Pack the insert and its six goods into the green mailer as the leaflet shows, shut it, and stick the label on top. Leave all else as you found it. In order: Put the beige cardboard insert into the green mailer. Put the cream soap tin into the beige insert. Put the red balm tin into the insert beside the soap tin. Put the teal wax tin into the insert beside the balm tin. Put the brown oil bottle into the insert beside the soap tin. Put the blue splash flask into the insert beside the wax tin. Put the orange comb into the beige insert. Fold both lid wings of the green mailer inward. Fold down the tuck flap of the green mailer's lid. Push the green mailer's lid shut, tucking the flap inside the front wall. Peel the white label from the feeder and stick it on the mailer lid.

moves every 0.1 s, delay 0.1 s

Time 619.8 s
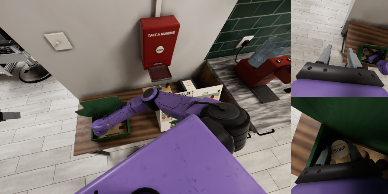C560 R418703312466586537574500567054e507616313 L348622293491591541598500521050e375554192 E468560

hold
R500500500500500500510
R500500500500500500509
hold
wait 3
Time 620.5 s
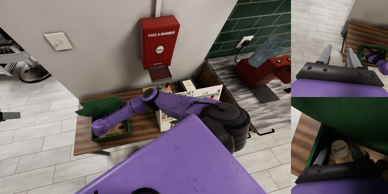C560 R418703312466586537574500567063e507616313 L348622293491591541598500521050e375554192 E468560

R500482500
R500462500
R501442499
R504432497499498499500
R508428490497491499500e514464534
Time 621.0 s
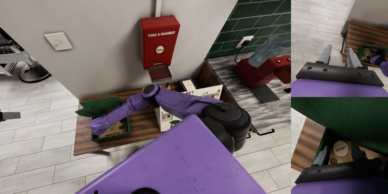C560 R418695312466586537574500567063e508612318 L348622293491591541598500521050e375554192 E468560

R513427484496484498493e521463535
R518429478495479498500
R521429477494476498500
R525430480494475498500
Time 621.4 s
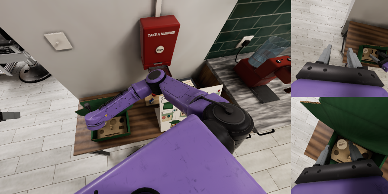C560 R421672307463588530565502576056e513600328 L348622293491591541598500521050e375554192 E468560

R530431487494475498500
R536434497494476498500
R541438507495478498500
R546444518497481501500
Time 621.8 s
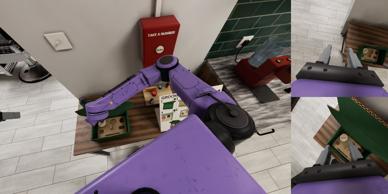C560 R430651303458590514543506590056e524589337 L348622293491591541598500521050e375554192 E468560

R548449527499484504500
R549454534500486506500e579484507
R550457539501488507500
R550461542501489507500
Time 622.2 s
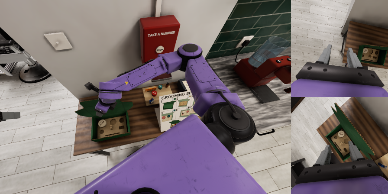C560 R444634309454589504525509596056e545580343 L348622293491591541598500521050e375554192 E468560

R551464544501490507500
R551467546501491506500
R553470547501491506500
R554473547501491506500
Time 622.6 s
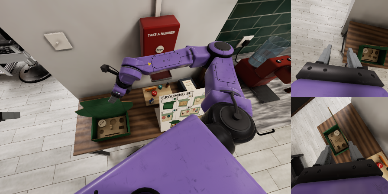C560 R459622323447585499513509599056e571577339 L348622293491591541598500521050e375554192 E468560

R557477546501491507500
R559481545501491507500
R562486543501491507500
R565491540501492507500
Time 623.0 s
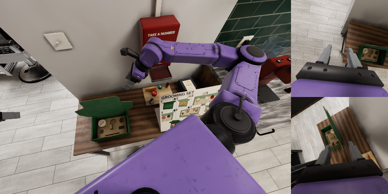C560 R477614337442581495503508600056e592574329 L348622293491591541598500521050e375554192 E468560

R567495537501492506500
R569501534501494504500
R570505532
R571510530e523497463
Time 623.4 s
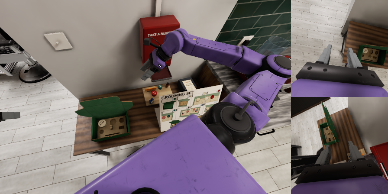C560 R494612348437577491494507600056e606574315 L348622293491591541598500521050e375554192 E468560

R572514527e520495464
R572518524e517494468
R572522522e514496472
R572525519e511496475
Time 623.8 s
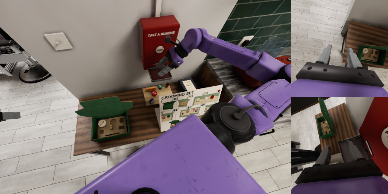C560 R519616358436577490492507599056e613573304 L348622293491591541598500521050e375554192 E468560

R571528517e509495478
R571530514
R570532513
R568534513
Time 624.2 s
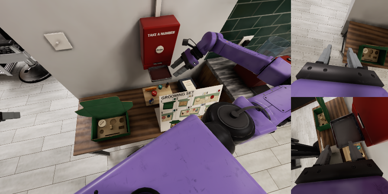C560 R538623363436576490492507599056e616571296 L348622293491591541598500521050e375554192 E468560

R566537513
R564541513
R560545514
R552553515500501499500
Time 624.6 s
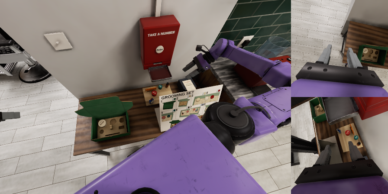C560 R562635368436576490492507599056e617572295 L348622293491591541598500521050e375554192 E468560

R540559516501501498500
R517564516502501497500
R493565515503501496500
R468560512504502496500
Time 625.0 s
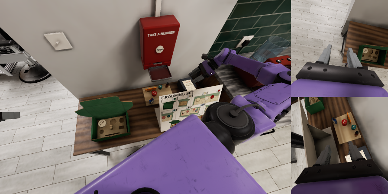C560 R576652373437577490493507600056e613575302 L348621293491591541598500521050e375554192 E468560

R451553509504502496500
R440547507504502496500
R436544506503502496500
R434542505503501497500
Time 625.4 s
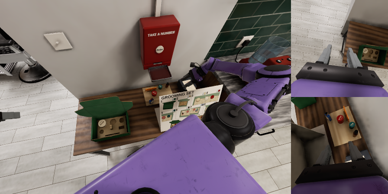C560 R565670376440580494494503600056e608578312 L348622293491591541598500521050e375554192 E468560

R435540504503501497500
R438534501
R442528499e475515522
R445521497e478514517
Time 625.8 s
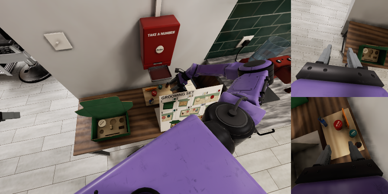C560 R545683378442582496495501600056e599582321 L348622293491591541598500521050e375554192 E468560

R446517495501501500500
R448514495
R451513495
R458509496
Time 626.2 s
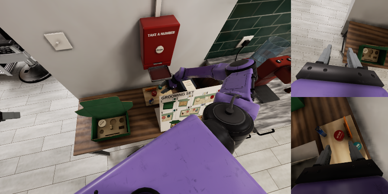C560 R528690377443582497495500600056e592587327 L348622293491591541598500521050e375554192 E468560

R466506497
R479502498
hold
hold
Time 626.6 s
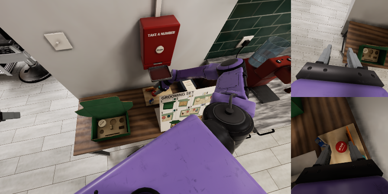C560 R517692376443582498496500600056e587589330 L348622293491591541598500521050e375554192 E468560

hold
R500500500
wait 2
R500512500
R501523500
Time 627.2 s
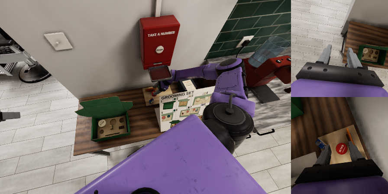C560 R516692375443582498496500600056e586589331 L348622293491591541598500521050e375554192 E468560

R501529500
R501527500
R501518500
hold
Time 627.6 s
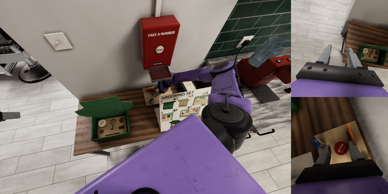C560 R516700375443582497496500600056e583593331 L348622293491591541598500521050e375554192 E468560

hold
R500500500500500500460
R500500500500500500460
R500500500500500500460
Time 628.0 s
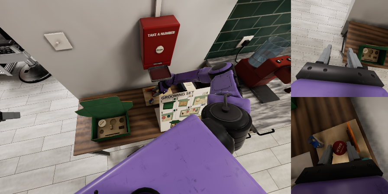C560 R516702376443582498496500600045e582595331 L348622293491591541598500521050e375554192 E468560

R500500500500500500490
R500500500500500500490
R500500500500500500490
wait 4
R501483500
R504467500
R516459502
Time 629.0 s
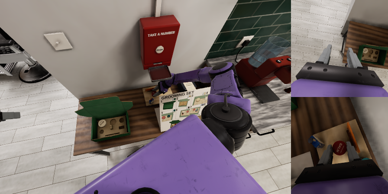C560 R516700375443582498496500600045e582595331 L348622293491591541598500521050e375554192 E468560

R531464502
R545475504
R552482505
R554484505
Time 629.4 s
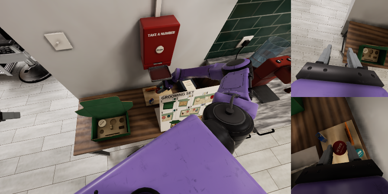C560 R526689377443582498496500600045e591587328 L348622293491591541598500521050e375554192 E468560

R553482504
R553471503500503500500
R553460502500506500500
R552450500500508500500
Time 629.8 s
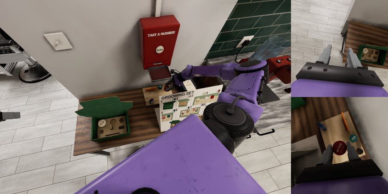C560 R540684378443582498496500600045e599583322 L348622293491591541598500521050e375554192 E468560

R551444499500509501500
R549441499500509501500
R548440499500510501500
R548439499500510500500
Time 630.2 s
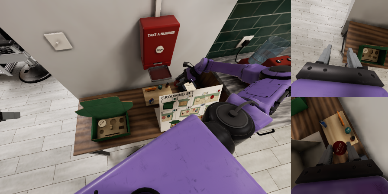C560 R558665378442582505507499600045e610577309 L348622293491591541598500521050e375554192 E468560

R548439499499510500500
R548439498499509500500
R547438498500509501500e511488465
R543436497500510501500e509486467
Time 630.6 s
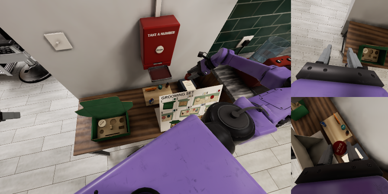C560 R574646378443582511518499598045e617573295 L348622293491591541598500521050e375554192 E468560

R537434495500512501500e507484468
R525430490500513500500
R512429485500514500500
R491432479499514500500
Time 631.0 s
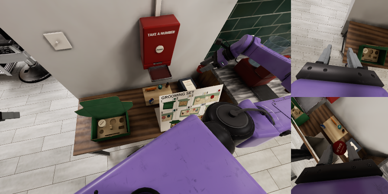C560 R584628376444581517528499596045e619568284 L348621293491591541598500521050e375554192 E468560

R473439474498513499500
R456450471497510498500e500487474
R445460470495507496500e499487485
R437470470494504496500e499488494
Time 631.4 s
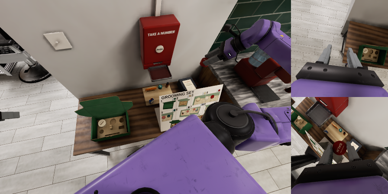C560 R577606368449582524543500590045e620565273 L348621293491591541598500521050e375554192 E468560

R433477470494503496500e499492503
R431482471494503497500e499494510
R430485471495503497500e499497517
R429489472495502497500e499499526
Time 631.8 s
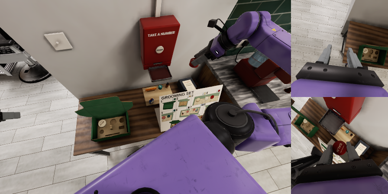C560 R557599359454586521547503588045e620562272 L348622293491591541598500521050e375554192 E468560

R428491472496502497500e496500536
R428494473496502498500e493504546
R428496473496502498500e489514558
R428498474496502498500e483524570
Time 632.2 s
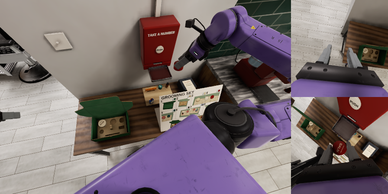C560 R535597350458589518549506587045e619562282 L348622293491591541598500521050e375554192 E468560

R428499474496502498500e473527579
R428501474496502498500
R427504473497502497500
R428508472497502497500
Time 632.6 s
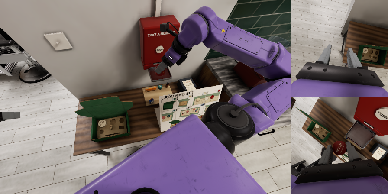C560 R512597342461591515551508585045e612569305 L348622293491591541598500521050e375554192 E468560

R428512472497503497500
R430516472496503498500
R431520471495503498500
R434525471495502497500
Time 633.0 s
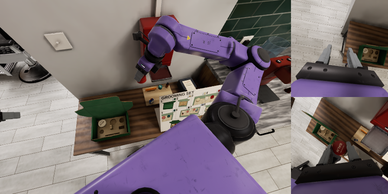C560 R490601333465593512554510583045e592574328 L348622293491591541598500521050e375554192 E468560

R435530471496503497500
R438536472498505498500e427518524
R441541473500509499500
R446547476503514500500
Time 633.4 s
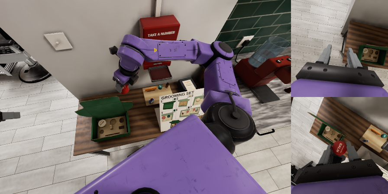C560 R469610324469594510558511581045e568577340 L348622293491591541598500521050e375554192 E468560

R450551478507519501500
R455555480509522502500
R460559481511523503500
R465563482511523503500
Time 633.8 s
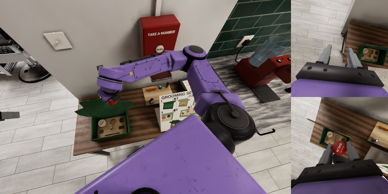C560 R453625317472593522573506568045e546583342 L348621293491591541598500521050e375554192 E468560

R470566483511523503500e445529483
R476569484510522503500
R480571486510521503500
R485573487510521502500
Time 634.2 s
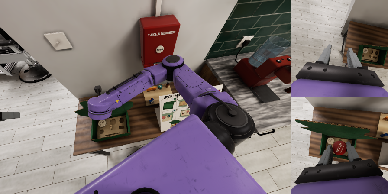C560 R444646312477589539588502548045e528591338 L348622293491591541598500521050e376554192 E468560

R489574488510520502500
R493571489509519502500
R495565491508516502500
R498546494505511501500
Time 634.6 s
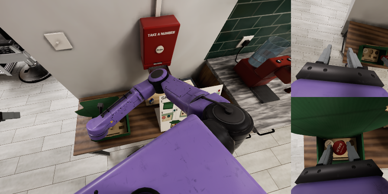C560 R440669308485584552596500528045e515602329 L348622293491591541598500521050e375554192 E468560

hold
hold
R502504501500501500500
hold
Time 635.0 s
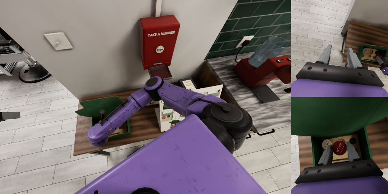C560 R439677306488582556598500521045e511608323 L348622293491591541598500521050e375554192 E468560

hold
hold
hold
R499511511
R497523521500501500500
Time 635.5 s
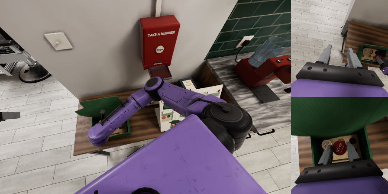C560 R439678307488582556598500520045e511608323 L348622293491591541598500521050e375554192 E468560

R496536527
R496542523
R498543515
R499541507
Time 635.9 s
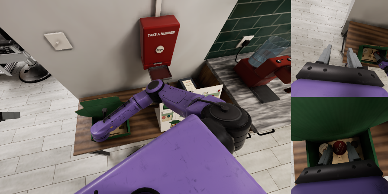C560 R438687313489582556598499519045e513613321 L348622293491591541598500521050e375554192 E468560

R500533502
R500526500
R500520499
R500517499
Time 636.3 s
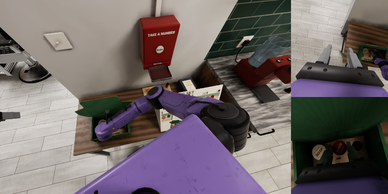C560 R438698315489582557598500519045e513618316 L348622293491591541598500521050e375554192 E468560

hold
R501506500
hold
hold
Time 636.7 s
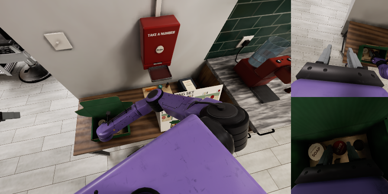C560 R438702315489582556598500519045e513620314 L348622293491591541598500521050e375554192 E468560

hold
hold
R500500500500500500510
R500500500500500500509
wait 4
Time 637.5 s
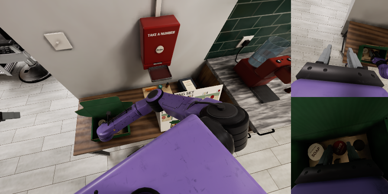C560 R438703315489582556598500519045e513621314 L348622293491591541598500521050e375554192 E468560

hold
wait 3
R500481500
R500462500e503484517
R500441500e503474526
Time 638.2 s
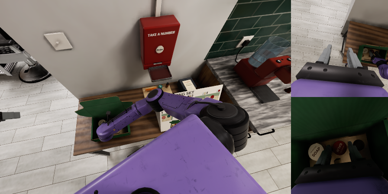C560 R438702315489582556598500519054e513620314 L348622293491591541598500521050e375554192 E468560

R502431500499499500500
R504425500498497499500
R507424500497495498500
R510423500496492498500
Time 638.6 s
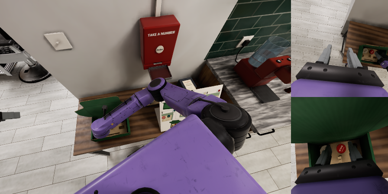C560 R438682315488582555598501521054e515611323 L348622293491591541598500521050e375554192 E468560

R511423500496492498500
R512423500496491498500
R512423500496491497500
R512423500495491497500
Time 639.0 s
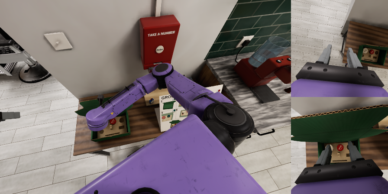C560 R441655315484585550595500530054e519597333 L348622293491591541598500521050e375554192 E468560

R512424500495491497500
R514424501495491498500
R517425502495491498500e523465512
R524428506495490497500
